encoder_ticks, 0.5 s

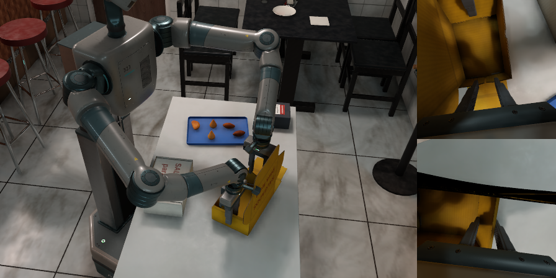R joints 73 25 -98 88 75 -75 67, 614 -107 47, 0 0 -100, 0 -100 0, 39. L joints 92 23 -122 93 90 -58 -22, 607 120 85, -1 0 -100, -100 2 1, 46. Torso joints 810. Base. Camera 1053 -1013 1371, -38 63 -67, 85 52 0
2883,2330,929,3050,2899,1200,2806,39,3093,2306,658,3106,3077,1383,1802,46,810,0,0,2048

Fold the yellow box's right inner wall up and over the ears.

2867,2338,926,3043,2889,1214,2794,28,3083,2304,651,3102,3065,1391,1806,47,809,0,0,2048
